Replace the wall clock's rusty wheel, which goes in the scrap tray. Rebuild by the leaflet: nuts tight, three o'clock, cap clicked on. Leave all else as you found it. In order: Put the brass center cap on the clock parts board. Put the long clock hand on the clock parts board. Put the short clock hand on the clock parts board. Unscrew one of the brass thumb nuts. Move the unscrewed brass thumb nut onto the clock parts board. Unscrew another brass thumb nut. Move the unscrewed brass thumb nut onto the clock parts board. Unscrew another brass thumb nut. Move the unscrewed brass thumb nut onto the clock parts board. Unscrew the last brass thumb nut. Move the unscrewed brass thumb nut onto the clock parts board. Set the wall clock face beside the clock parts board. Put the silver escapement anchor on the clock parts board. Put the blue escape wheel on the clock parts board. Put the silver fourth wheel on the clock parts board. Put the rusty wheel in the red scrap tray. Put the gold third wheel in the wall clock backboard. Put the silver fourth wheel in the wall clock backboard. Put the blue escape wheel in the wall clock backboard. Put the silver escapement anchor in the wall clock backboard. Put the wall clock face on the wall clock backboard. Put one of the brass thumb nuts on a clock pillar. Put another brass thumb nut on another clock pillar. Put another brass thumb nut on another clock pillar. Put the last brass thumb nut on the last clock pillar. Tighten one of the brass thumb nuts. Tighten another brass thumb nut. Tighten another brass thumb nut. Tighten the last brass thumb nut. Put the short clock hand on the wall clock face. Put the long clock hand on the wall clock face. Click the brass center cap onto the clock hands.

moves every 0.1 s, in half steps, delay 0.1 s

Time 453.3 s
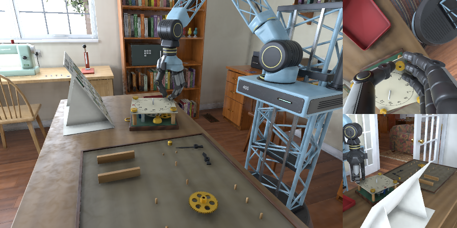C522 R499574493500600501593500463022t500477676i530515677m500523678r470516677e562437555

Ri500502500m500502500r500502500
R498504498t500496500i500505500m500505500r500505500
Rt500491500i500511501m500507500r500510501
Rt500490500i500511501m500505500
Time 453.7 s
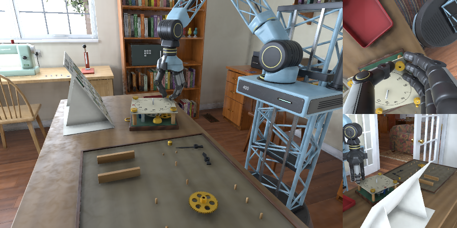C522 R499574493500600501594500466026t500475676i530518677m500525678r470519677e562437556

Rt500494500m500502500r500507501
R498504500500502500500t500499500
R498502500500518500500
R498498498500538500500i500501500r500501500
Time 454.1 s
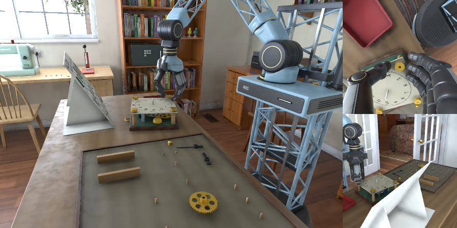C522 R499574493500600501594500466039t500467676i530528678m500530678r470528678e562437555

R496496498500568500500r500501500e538456464
R496498498500592500500
R496500500500604500500
R498502498500608500500
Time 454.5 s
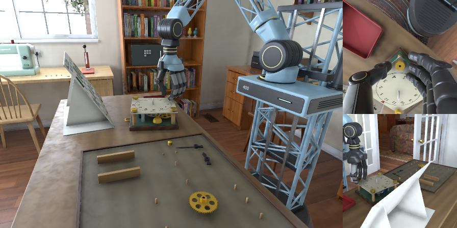C522 R499573493500600501571500430038t500468676i530529678m500530678r470529678e564432548

R498502498500608500500e538452434
R498502498500608500500
R496502500500608500500
R496504498500608500500
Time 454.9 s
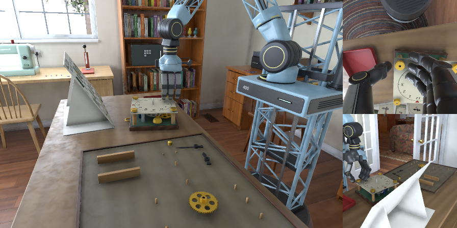C522 R499573493500600500503500400037t500468676i530529678m500530678r470529678e565424535

R498504498500608500500e531468446
R498504500500606500500
R498502500500604500500
R496502498500604500500
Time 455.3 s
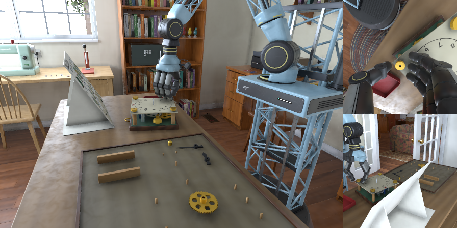C522 R499573493500600500434500425037t500468676i530529678m500530678r470529678e566420524

R496504498500604500500e530478458
R498504500500602500500
R498504500500600500500
R498502498500600500500
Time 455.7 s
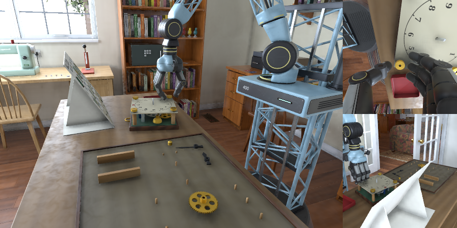C522 R499573493500600500401500488037t500468676i530529678m500530678r470529678e567418515

R498502498502600500500e528482468
R498504500500600500500
R498504498500598500500
R496504498500598500500
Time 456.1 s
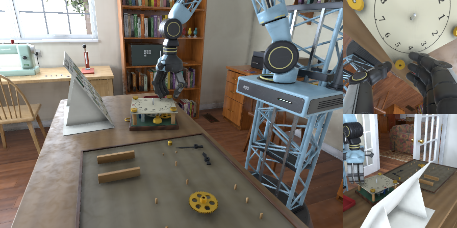C522 R499573493500600500417500555037t500468676i530529678m500530678r470529678e567416509

R496502498502598500500
R496504500500600500500
R498504498500600500500
R498506498500598500500t500501500i500498500m500498500r500499500e525488481
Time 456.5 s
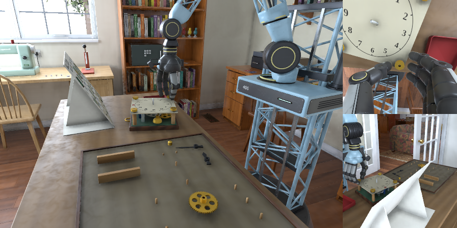C522 R499573493500600500480500598037t500468676i530529678m500530678r470529678e567416501

R498508498500592500500t500505500i500495500m500495500r500495500
R498510500500582500500t500508500i500491500m500491500r500492500
R498508500500562500500t500510500i500495500m500494500r500490500
R498506500502542500500t500505500i500495500m500494500r500495500
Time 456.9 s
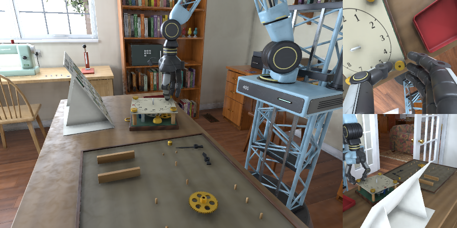C522 R499574492500600499535501594030t500472676i530525678m500525678r470525678e566416498

R498506500502522498500t500505500i500496500m500499499r500496500
Rt500501500i500498500m500497499r500501500
Rt500504498i500498499m500496498r500499499
R498508502500498500500t500506498i500498499m500493498r500498499
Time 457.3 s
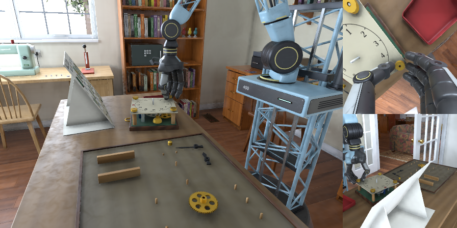C522 R499574492500600500554500584024t500477676i530520678m500524679r470519678e566416496

hold
Rt500507498
R496506500502496500500
R496506500502490500500i500499500r500499500
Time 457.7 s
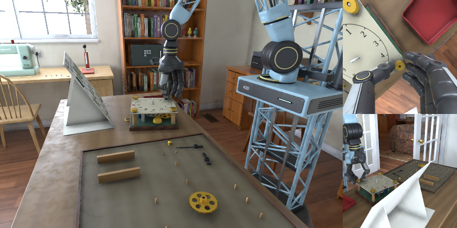C522 R499574492500600500553501585024t500477676i530518677m500524678r470518677e566416496

R498506500500478500500t500507498
R498506502500460498500
R498506500500438498500i500499500m500492498r500499500
R500506500500416500500
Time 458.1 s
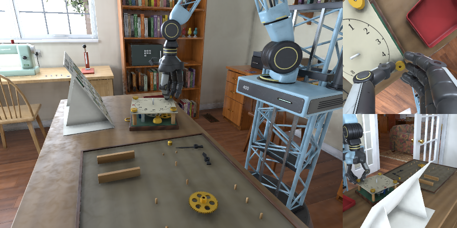C522 R499574492500600500541500591023t500477675i530517677m500524679r470517677e566416497

R502506500500402500500t500507498e526492534
R500506502500398500500r500499500
R500506502500396498500
R500506502500396500500
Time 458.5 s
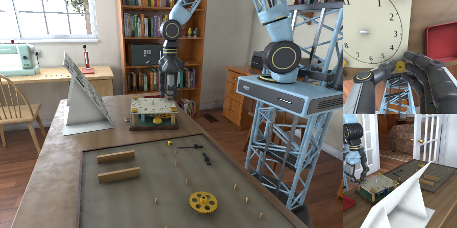C522 R499574492499600500481500598021t500478675i530517677m500522678r470516677e566416502

R500506502500396500500
R498506502500396500500m500492498e524494533
R496506500500396500500m500491498
R492506496500394500500
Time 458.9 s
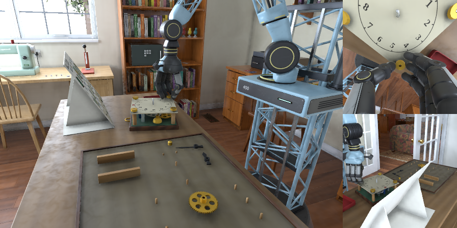C522 R500574493500600500422500563025t500478675i530517677m500526680r470516677e566417508

R493506490500392500500e522496537
R493504488498390500500t500506498i500499499m500490497
R496504492498390500500t500505499i500498500r500499500
R498504492498390500500m500495498
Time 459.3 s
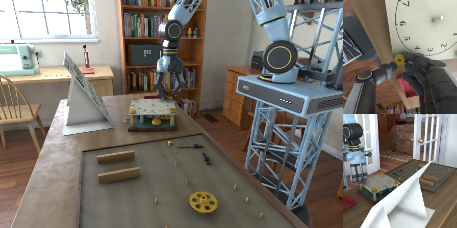C522 R499574493500600501400500497013t500483674i530517677m500520679r470516677e566418515

R500504494500390498500t500496502i500500501m500501501r500503501e524500545
R500506500500390498500m500502501r500503501
R502508502500390498500t500495502
R502508504502388500500i500493498
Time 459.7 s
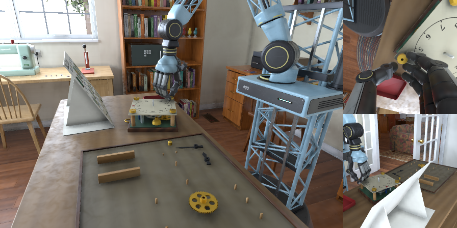C522 R498574492500600500428500430011t500483675i530524679m500517678r470517678e565421524

R504510504502386500500i500490498e523510557
R504510506502386498500i500488497e520516567
R506510508502386498500i500486497m500490498e522518569
R505510510502386500500i500487496m500487497e522520565
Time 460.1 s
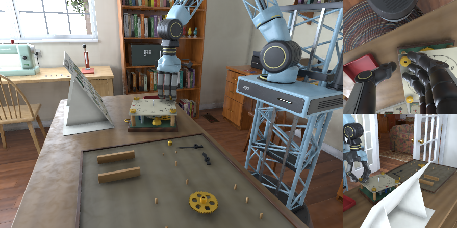C522 R498573491500600499505499400029t500480676i530522679m500533680r470518678e564427539

R503510510502386500500m500478495e520524567
R499512512504388500500i500502500m500474494e518528569
R495510510504394500500i500505501m500471493
R492510506504410502500i500506502m500472493
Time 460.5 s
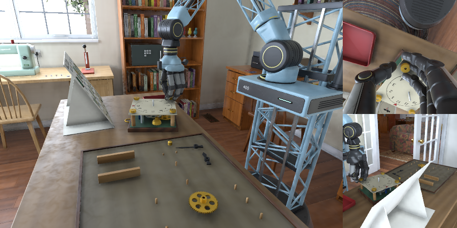C522 R500574492500600499567499425029t500480676i530512676m500533680r470518678e563432549

R492508506504432502500
R492508508502462502500m500474492
R492508508m500476492
Rm500478492
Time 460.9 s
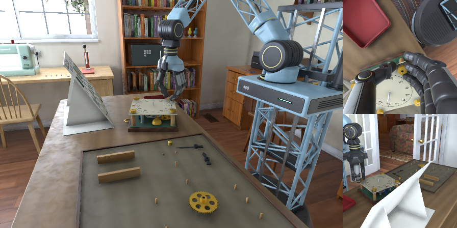C522 R500574492501600499593499464017t500480676i530518678m500521679r470519678e562438557

Rm500481493r500496500
Rm500486494
Rm500489495r500494500
R488506497m500491496r500493499
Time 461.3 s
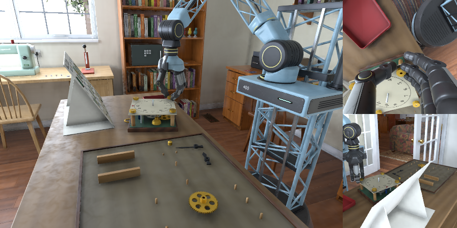C522 R500574493501600499594499465007t500480676i530518678m500511676r470522678e562438558

R488506499m500492496
R486502499m500494497r500492499
R486496497m500495497
R488494497m500496497r500491498
Rm500497498r500490498
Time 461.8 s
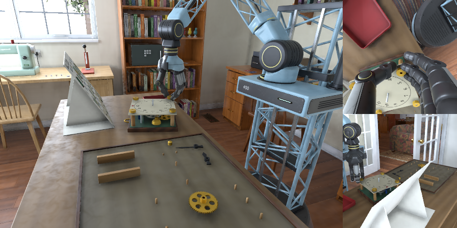C522 R500574493501600500594499466008t500480676i530518678m500512676r470521679e563438558

Rm500499499
Rm500499500r500492498
R498504500500500500500m500501500r500492497
Rm500501500
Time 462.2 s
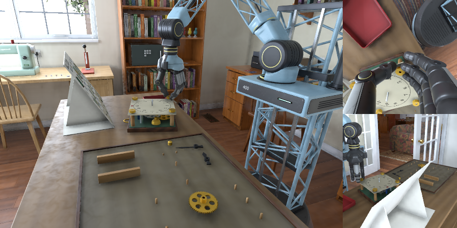C522 R500573493500600500594500465009t500480676i530518678m500513676r470519679e563438557

R496504500m500502500r500493497
Rm500503501
Rm500503501
Rr500496498
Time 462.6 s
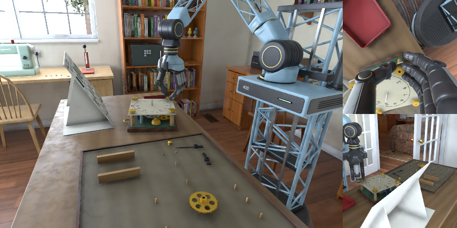C522 R500573492500600500594500465011t500480676i530518678m500515676r470516678e563438557

Rm500502501
Rt500497500i500503500m500504501r500499498
Rt500493500i500506500m500508501r500503498
Rt500490500i500509500m500510500r500508498
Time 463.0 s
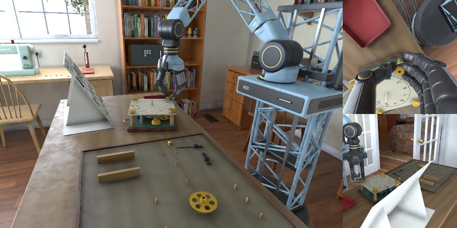C522 R500573492500600500594500465014t500480676i530518678m500517678r470517678e563438557

Rt500491500i500509500m500509500r500511499
Rm500506500r500511500
Rr500506502
hold
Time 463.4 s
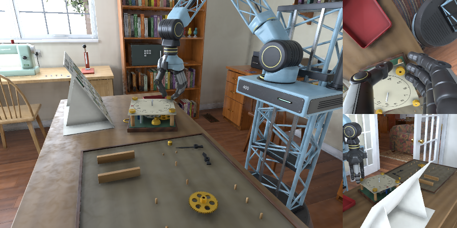C522 R500573493500600500594500465033t500470676i530528678m500527678r470527676e563438557

hold
R498504498500508500500
R498504498500526500500
R498504498500552500500
R498502498500580500500
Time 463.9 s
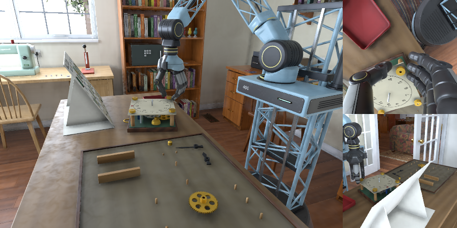C522 R500573493500600500589500455036t500469676i530529678m500529678r470529678e563435553

R496502500500598500500
R496502500500606500500e538446434
R498502500500606500500
R498502500500602500500
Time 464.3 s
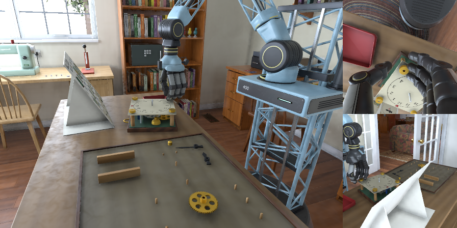C522 R500573493500600500549500413037t500469676i530529678m500530678r470529678e565429543

R494502500500590500500
R492504500500564500500m500493499e530472464
R494504502502538500500m500491498e527480482
R496504504502518500500m500489498
